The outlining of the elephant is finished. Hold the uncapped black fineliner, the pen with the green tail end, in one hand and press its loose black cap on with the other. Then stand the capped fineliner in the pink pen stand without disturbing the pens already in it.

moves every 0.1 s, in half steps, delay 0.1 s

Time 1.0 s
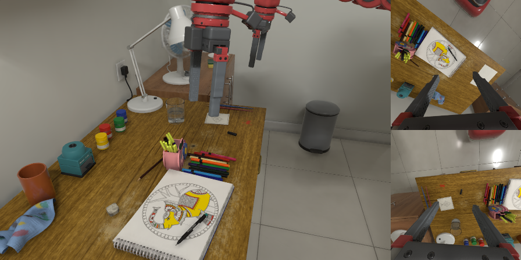C531 R546571491491599505456500410080e586504449 L502558375490599487548493412080e550486353

R421468493507516510500 L506520528497438521500
R437472497504512509500e467474505 L506516522497450517500
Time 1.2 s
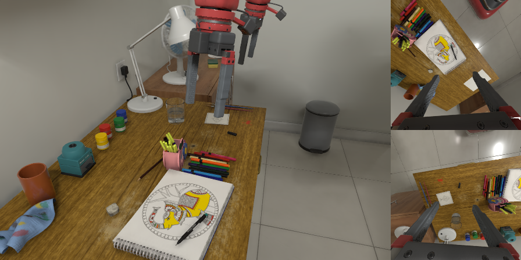C531 R538568490488599507451501413080e581498448 L503560378487598483566496425080e551487358

R460482495503508505500e478490506 L506510513499466512500
R479490497e489500510 L505506506
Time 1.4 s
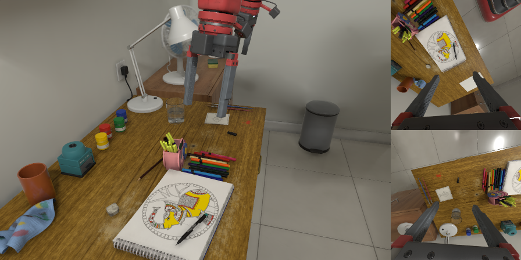C531 R533566490487599509448501415080e578495448 L503562379485597481575498434080e553489362

Re494504505
hold
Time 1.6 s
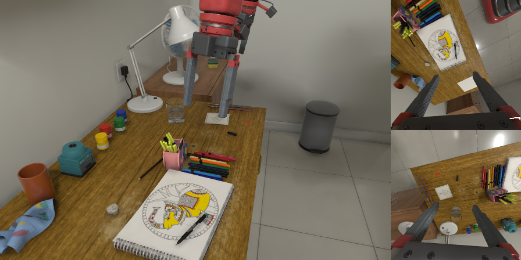C531 R531565490486599510447501415080e577495448 L503562380484597480579500438080e553490363

R502498495 L505498496
hold
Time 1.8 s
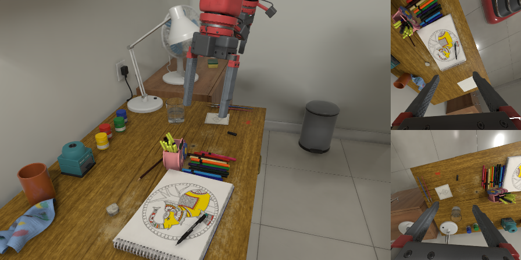C531 R531565490486599510447501415080e577496449 L503562380484597480579500438080e553490364

hold
L503498496
R503496496
R505496496
R506496493
